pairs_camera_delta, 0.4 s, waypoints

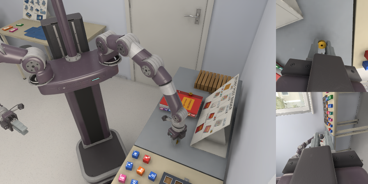R -570 192 1025, 84 45 -29, -17 74 66, 17. L 214 277 1155, 5 75 66, -81 42 -41, 24. Base. Camera 1016, -5 -75 -66

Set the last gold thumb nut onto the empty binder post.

R: position x=+0 y=+0 z=+0 | L: position x=+11 y=-63 z=+36 rotation rx=-1.3 ry=-24.1 rz=-20.7 grip=-9 | base forward=+0 left=+0 turn_left=+0.0
